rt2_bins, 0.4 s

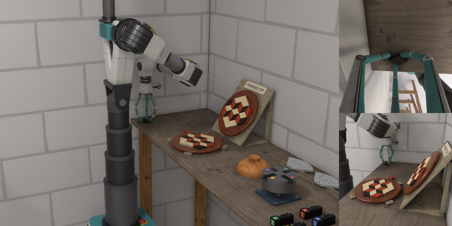R 247 277 816, 0 0 -100, -45 -89 0, 35, tips 0 -24 199, 21 11 200, -21 12 199. Base. Camera -618 -1912 1596, 40 87 -30, 91 -42 0

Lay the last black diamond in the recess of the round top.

0 129 125 153 128 128 133 212 128 126 129 131 130 129 125 130 129 128 128 128
